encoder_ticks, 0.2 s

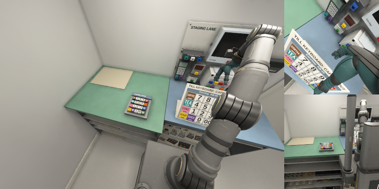R joints 11 31 -13 45 10 98 -20, 490 -128 296, -50 1 -87, 87 -1 -50, 81, tips 12 -11 103, 18 89 104, 4 90 105. Torso joints 470. Base. Camera 14 178 638, 62 17 -77, 26 -97 0
2178,2400,1896,2556,2158,3165,1824,81,12,-11,103,18,89,104,4,90,105,470,0,0,2048

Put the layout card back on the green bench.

2178,2400,1896,2558,2158,3165,1824,81,12,-10,103,18,90,104,4,90,105,470,0,0,2048
